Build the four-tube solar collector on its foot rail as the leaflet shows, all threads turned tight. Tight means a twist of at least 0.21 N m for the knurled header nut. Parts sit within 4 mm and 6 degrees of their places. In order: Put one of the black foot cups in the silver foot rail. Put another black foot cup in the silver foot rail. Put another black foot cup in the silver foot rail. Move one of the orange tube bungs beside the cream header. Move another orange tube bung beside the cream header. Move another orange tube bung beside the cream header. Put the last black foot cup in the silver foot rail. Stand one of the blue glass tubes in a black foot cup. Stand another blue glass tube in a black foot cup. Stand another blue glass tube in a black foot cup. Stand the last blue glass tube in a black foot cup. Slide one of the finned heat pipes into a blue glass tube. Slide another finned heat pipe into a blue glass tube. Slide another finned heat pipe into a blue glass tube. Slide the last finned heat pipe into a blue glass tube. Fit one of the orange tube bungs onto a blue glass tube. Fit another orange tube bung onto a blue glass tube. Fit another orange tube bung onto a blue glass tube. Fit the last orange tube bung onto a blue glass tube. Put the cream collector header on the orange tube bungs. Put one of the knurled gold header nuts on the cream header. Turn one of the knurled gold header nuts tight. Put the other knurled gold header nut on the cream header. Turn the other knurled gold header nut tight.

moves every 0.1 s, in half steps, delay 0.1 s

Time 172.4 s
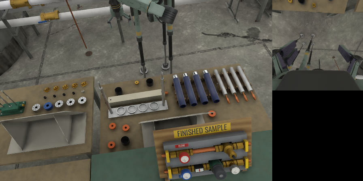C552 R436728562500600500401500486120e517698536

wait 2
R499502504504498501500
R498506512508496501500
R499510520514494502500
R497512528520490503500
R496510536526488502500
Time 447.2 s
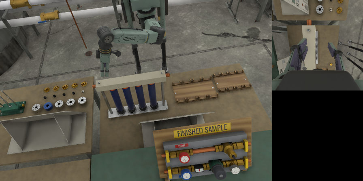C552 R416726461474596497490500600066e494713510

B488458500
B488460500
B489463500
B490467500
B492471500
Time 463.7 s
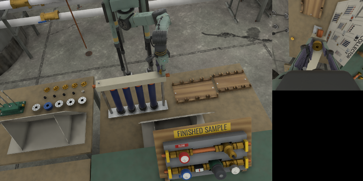C552 R501738459500600501535500407029e505707544

R496506503
R493506505
hold
R493504507
R497504504
R498504500
R498504500500500500500
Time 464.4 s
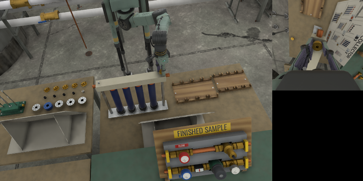C552 R501738459501600500535500406029e506707544

R500502498
R500500498
R501496496
R501498496
R501502496
R501506496
R501510496
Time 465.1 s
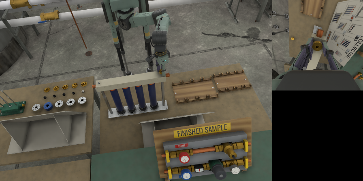C552 R501738459500600501536500407029e505707544

hold
R503510496
R505508493
R505508491
R503508492
R501508494
R500502498500500500500
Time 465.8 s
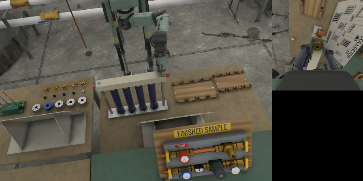C552 R501738459500600501535501406029e505708543

hold
hold
hold
hold
R501504496500516500500
R501504496500536500500
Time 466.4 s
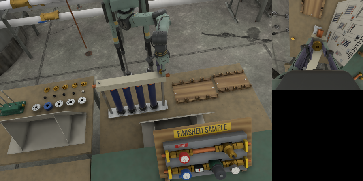C552 R501738459500600501534501406029e505708543

R500504498500566500500
R502504498500592502500e502506498
R502504498500606502500
R502504498500608502500
R502504498500610502500e503508496
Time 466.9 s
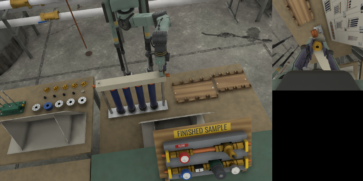C552 R501738459500600501465501406029e505709543

R502504498500610502500
R502504498500608500500
R502504498500608502500e502506498
R502504498500610502500
R504504499500608502500
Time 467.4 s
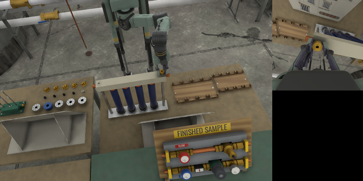C552 R501738459500600501403500476029e505711542

R504504499500610502500e504508501
R504504499500610502500
R504504499500608502500
R504504499500608502500e502506498
R504504497500608502500
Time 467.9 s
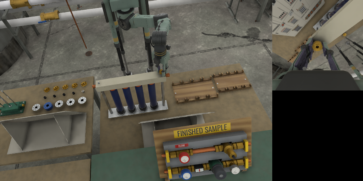C552 R500738459500600501426499567029e506713541

R504504497500608500500
R504504497500608500500e500504498
R504504497500608500500
R504504497500610500500e500502498
R505504495500610502500e497488504
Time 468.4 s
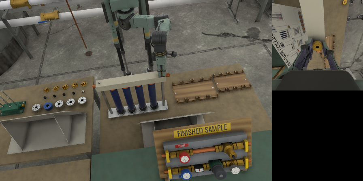C552 R501738460500600501513499599029e506714541

R505504495500608502500
R505504495500608500500e498496500
R505504495500610500500
R505504495500602500500
R503504494498566500500e502504500
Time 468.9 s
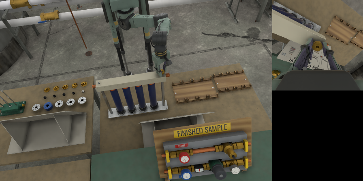C552 R501738460500600502589499545029e506713541

R503504494498526500500
hold
hold
R501502494498484500510
R501500494496466499500
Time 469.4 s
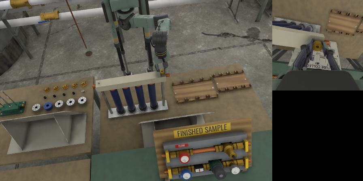C552 R501738460500600502596499527029e506714541

R501500494496434499500e501494504
R500498498498404500500
R500498500500390500500e499492504
R500500500500388500500
R500502500500386500500e501492506
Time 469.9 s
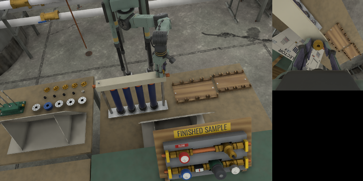C552 R501738459500600500553500585039e506713541

R500500502500388500500
R500500500500388500500
R500500500500388500500e499494506
R500500500500386500500
R500498500500386500500e497488506
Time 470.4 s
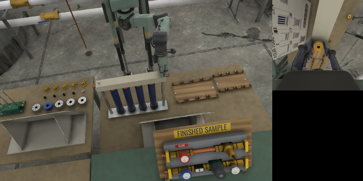C552 R501738459500600500455500589039e506711542

R500500500500388500500
R500502500500384500500
R500500500500386500500e497490504
R500500500500386500500
R500498500500386500500e495484505
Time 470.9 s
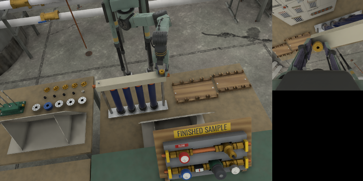C552 R501738459500600500400500509039e506709543

R500500500500388500500
R500500500500386500500
R500500500500388500500e497490506
R500500500500388500500
R500500500500386500500
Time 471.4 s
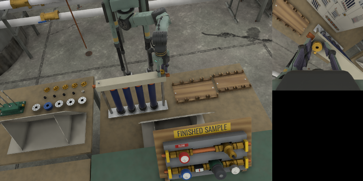C552 R501738459500600500440500420039e505706544

R500502500500388500500e497488506
R500500500500388500500
R500498500500386500500e493482507
R500500500500388500500
R500500500500388500500
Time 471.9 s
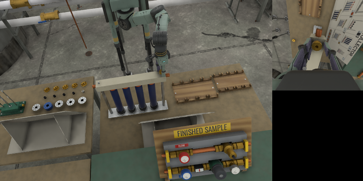C552 R501738459500600501537501407039e504703545

R500500500500398500486e495488505
R500500500500450500500
R500500500500508500500
R500500500500562500500
R502500498498596500500e504510499
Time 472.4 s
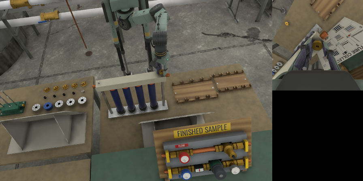C552 R501738459500600501573501431030e503701546

R500500498498612500500
R500500498498616500500
R502500498500616500500e505512495
R503500496500618500500
R503500496498614500500
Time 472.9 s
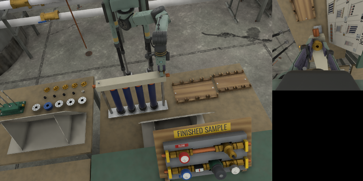C552 R501738459500600501482501402029e504704545

R503500496498614500500e504510497
R503500496498616500500
R503500496498614500500e503508496
R503500494498616500500
R503500494498618500500e501508496
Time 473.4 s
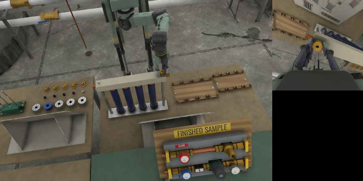C552 R501738460500600501407500462029e505707544

R503500494498616500500
R503500494498614500500
R503500494498614502500e502508498
R503500494498614502500
R503500494498616502500
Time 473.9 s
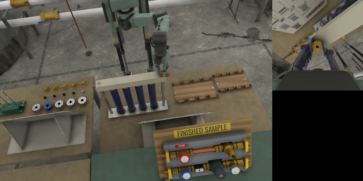C552 R501738460500600501419499559029e506710543

R501500494498618500500e501506496
R501500494498616500500
R501500494498616502500
R501500494498616502500e500506498
R501500494498616502500
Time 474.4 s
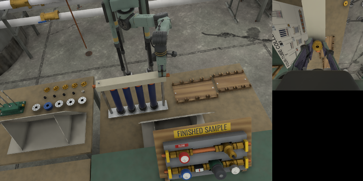C552 R501738460500600501508499600029e507712542

R501500494498618500500
R501500494498616500500e501504496
R499500494498614502500
R499500496498606502500
R499500496498570500500e500500498
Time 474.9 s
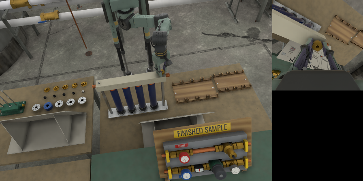C552 R501738459500600501589500545029e507713541

R499500496498530500500
hold
hold
R500500500500500500500
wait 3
R498500498498488500510
